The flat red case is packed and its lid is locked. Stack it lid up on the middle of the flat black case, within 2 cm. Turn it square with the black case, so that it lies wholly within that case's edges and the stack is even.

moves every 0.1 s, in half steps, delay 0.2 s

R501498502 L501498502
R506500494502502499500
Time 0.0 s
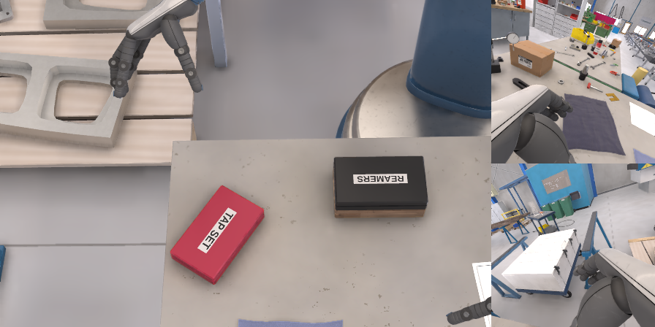C560 R439845493504563422401510503136t521485675i530648677m506649678r482650673l460647646e529860618 L591866357433565464441484579136t521515675i530352677m506351678r482350673l460353646e701846473

R515502482504504500500
R529508461507510501500
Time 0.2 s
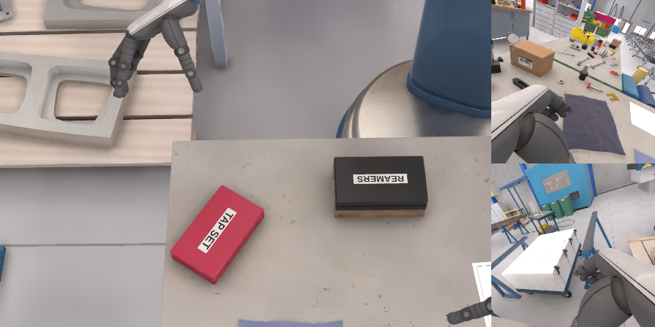C560 R440846493504563423401510504136t521485675i530648677m506649678r482650673l460647646e529860617 L591866357433565464441484579136t521515675i530352677m506351678r482350673l460353646e701846473

R544516439512516500500
R556524425515520498500e508516413
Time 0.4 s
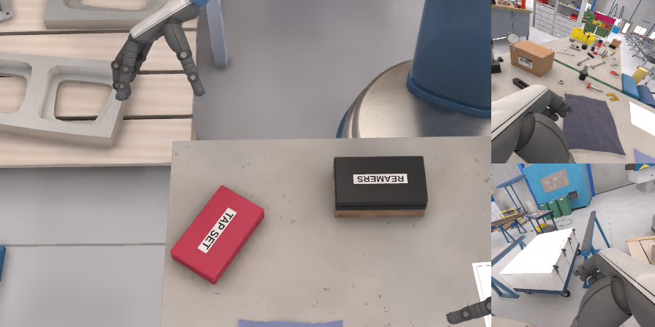C560 R441846491502565424401510506136t521485675i530649677m506649678r482650673l460647646e529861615 L591866357433565464441484579136t521515675i530352677m506351678r482350673l460353646e701846473

R563530416518522499500e485506424
R563538416520522498500e472500426
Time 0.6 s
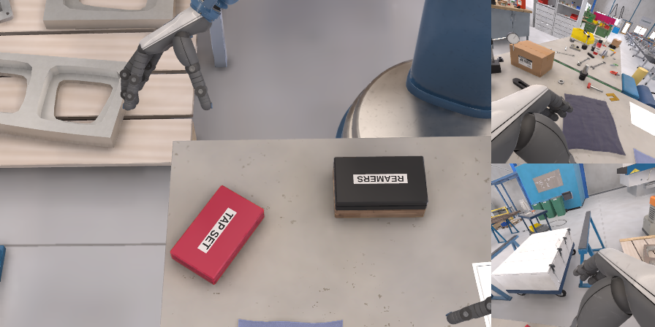C560 R448850481496569428402510516136t521484675i530649677m506649678r482650673l460647646e533864602 L591866357433565464441484579136t521515675i530352677m506351678r482350673l460353646e701846473

R561542417519522496500e462496420
R558548419519520496500e472496413
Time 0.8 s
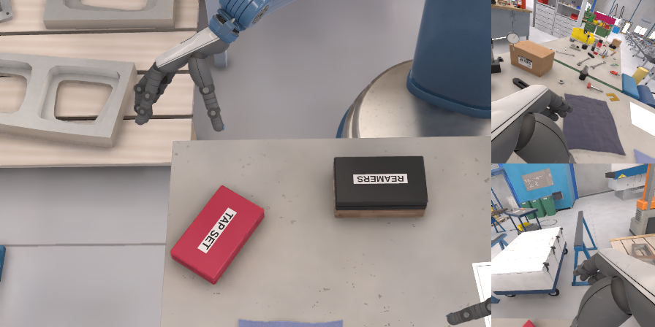C560 R454854473489574434404509525136t521484675i530649677m506649678r482650673l460647646e531864595 L591866356433565464441484579136t521515675i530352677m506351678r482350673l460353646e701846473

R556552420519520496500e475494406
R553558420519520496500e476488404
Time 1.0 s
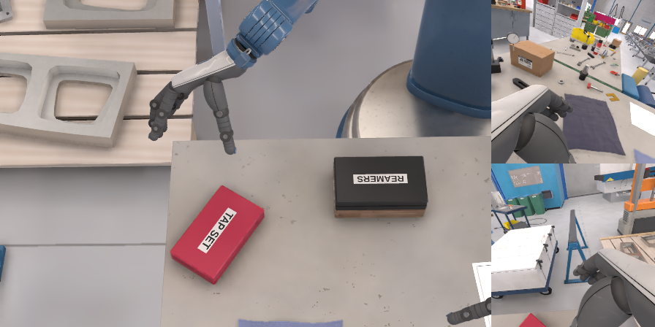C560 R460860464484579440406507534136t521484675i530649677m506649678r482650673l460647646e528864586 L591866357433565464441484579136t521515675i530352677m506351678r482350673l460353646e701846473

R547564423520520498500e471482404
R536566434519520496500e489482407
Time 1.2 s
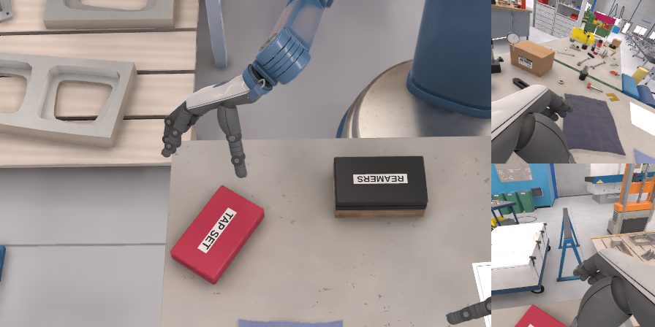C560 R464864458481582445409506541136t521484675i530649677m506649678r482650673l460647646e527864581 L591866357433565464441484579136t521515675i530352677m506351678r482350673l460353646e701846473

R521564447516518496500e512488415
R512552464511512496500e518492435
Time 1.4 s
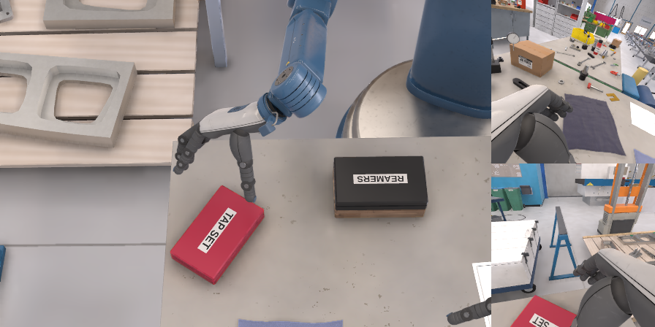C560 R469872450477585453413503549136t521484675i530649677m506649678r482650673l460647646e524862571 L592866356433565464441484579136t521515675i530352677m506351678r482350673l460353646e701846473

R504536479508508498500e511494459
R501518493
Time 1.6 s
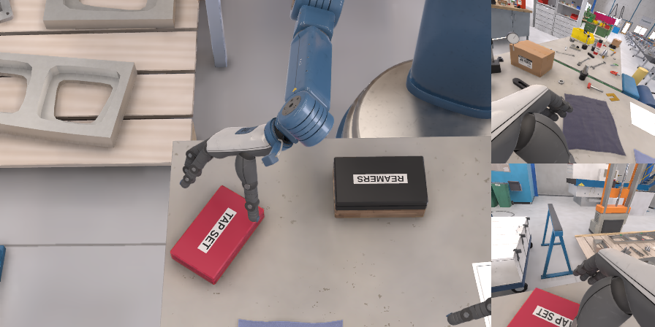C560 R470879445475588460416501555136t521484675i530649677m506649678r482650673l460647646e526861562 L591866356433565464441484579136t521515675i530352677m506351678r482350673l460353646e701846473

R498506501
hold
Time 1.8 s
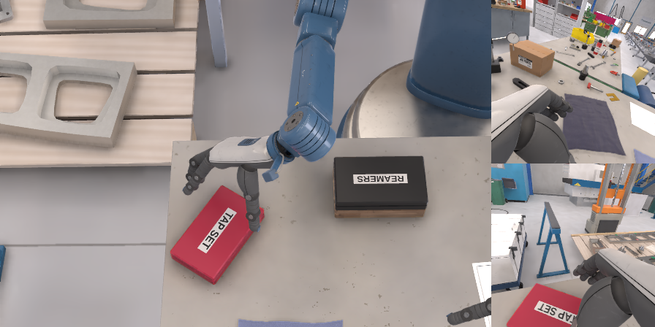C560 R471883443474589463418500557136t521484675i530649677m506649678r482650673l460647646e527860557 L592866356433565464441484579136t521515675i530352677m506351678r482350673l460353646e701846473

hold
R498498501
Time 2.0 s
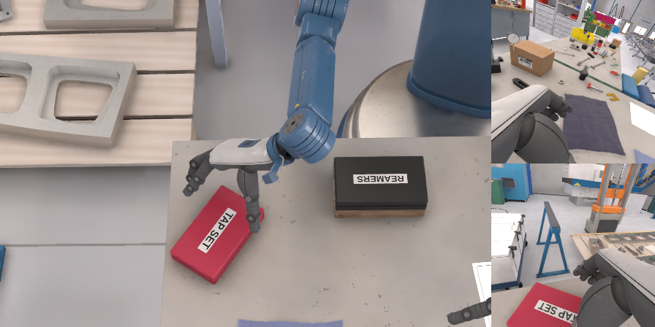C560 R471883443474589463418500557136t521484675i530649677m506649678r482650673l460647646e527860557 L592866357433565464441484579136t521515675i530352677m506351678r482350673l460353646e701846473

hold
hold
R499496503
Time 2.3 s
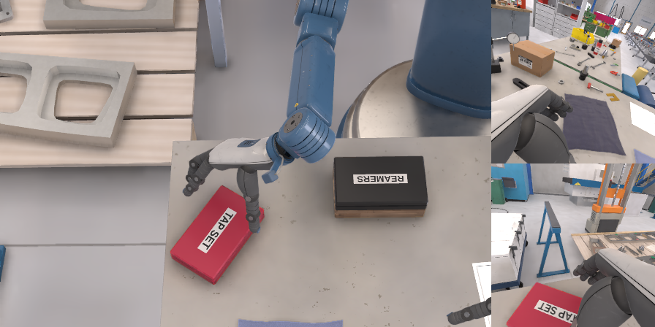C560 R471883443474589463418500557136t521484675i530649677m506649678r482650673l460647646e527860557 L592866357433565464441484579136t521515675i530352677m506351678r482350673l460353646e701846473

hold
hold
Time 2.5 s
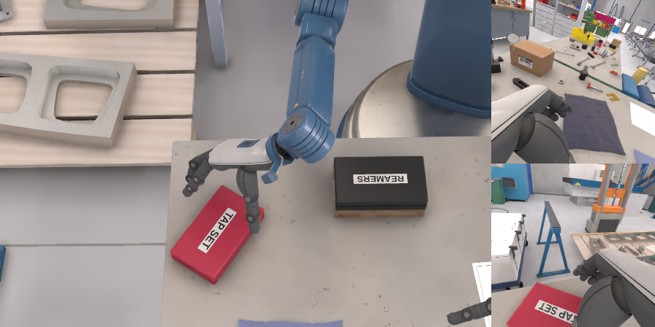C560 R471883443474589463418500557136t521484675i530649677m506649678r482650673l460647646e527860557 L592866356433565464441484579136t521515675i530352677m506351678r482350673l460353646e701846473

R499500503
R497510499
R493522495
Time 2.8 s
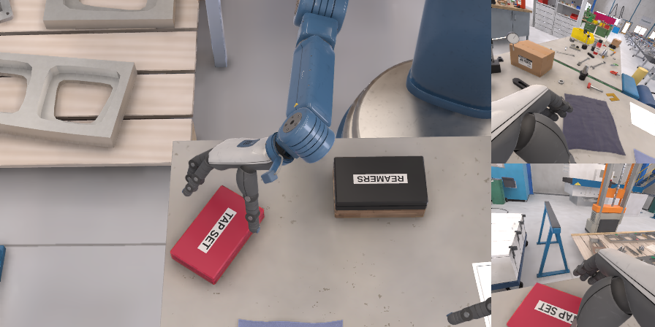C560 R471883443474589463418500557136t521484675i530649677m506649678r482650673l460647646e527860557 L591866357433565464441484579136t521515675i530352677m506351678r482350673l460353646e701846473

R490540490498500501500
R487554485
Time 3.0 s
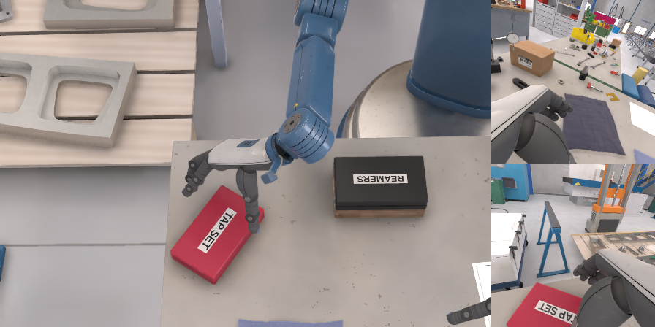C560 R470885442474589463418500557136t521484675i530649677m506649678r482650673l460647646e527860557 L591866357433565464441484579136t521515675i530352677m506351678r482350673l460353646e701846473

R489554485e499496489
R490544487498500501500e496494489
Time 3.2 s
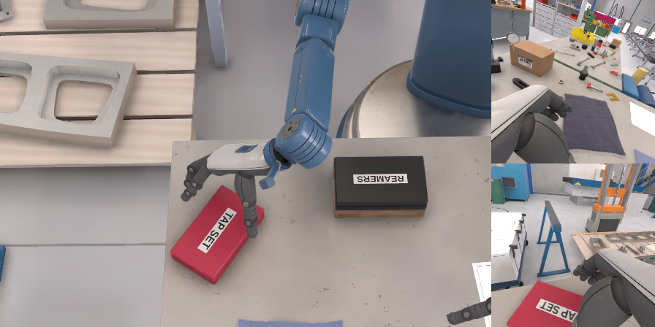C560 R469890441474589462418500557136t521484675i530649677m506649678r482650673l460647646e528860556 L592866357433565464441484579136t521515675i530352677m506351678r482350673l460353646e701846473

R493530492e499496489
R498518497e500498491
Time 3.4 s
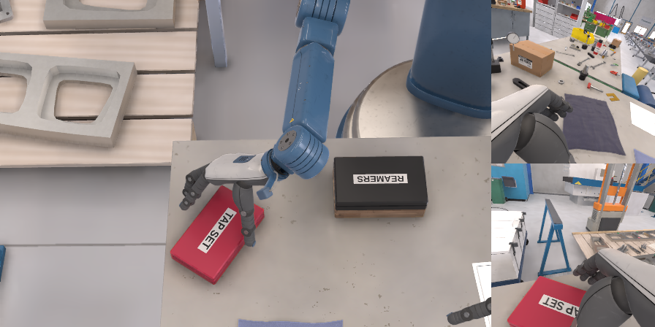C560 R468895439474589462418500557136t521484675i530649677m506649678r482650673l460647646e528860556 L591866356433565464441484579136t521515675i530352677m506351678r482350673l460353646e701846473

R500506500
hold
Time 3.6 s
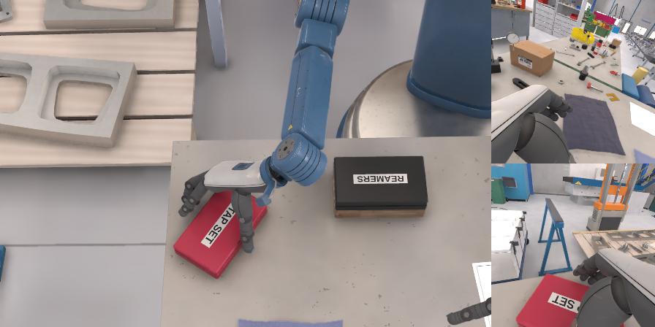C560 R467899438474589462418500557136t521484675i530649677m506649678r482650673l460647646e528860555 L591866356433565464441484579136t521515675i530352677m506351678r482350673l460353646e701846473

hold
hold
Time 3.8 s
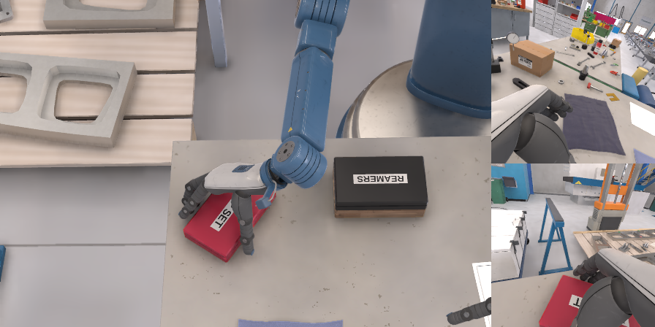C560 R467900438474589462418500557136t521484675i530649677m506649678r482650673l460647646e528860555 L591866357433565464441484579136t521515675i530352677m506351678r482350673l460353646e701846473

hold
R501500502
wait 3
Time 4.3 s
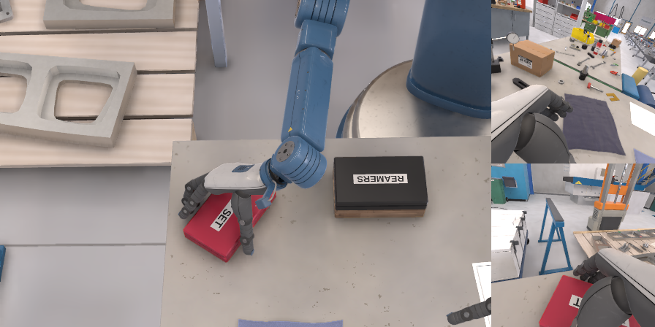C560 R467900438474589462418500557136t521484675i530649677m506649678r482650673l460647646e528860555 L591866357433565464441484579136t521515675i530352677m506351678r482350673l460353646e701846473

R502498512
R506496522
R512496534502500499500
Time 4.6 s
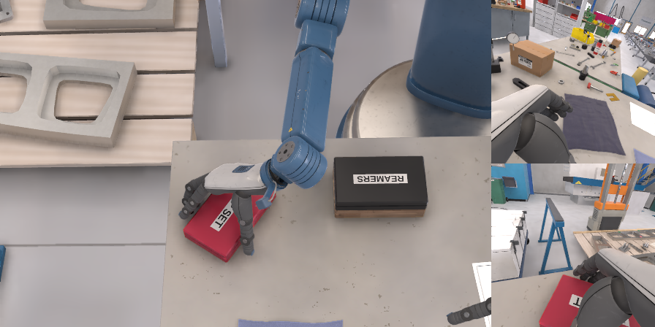C560 R467900438474589462418500557136t521484675i530649677m506649678r482650673l460647646e528860555 L592866356433565464441484579136t521515675i530352677m506351678r482350673l460353646e701846473

R522496543
R524500544
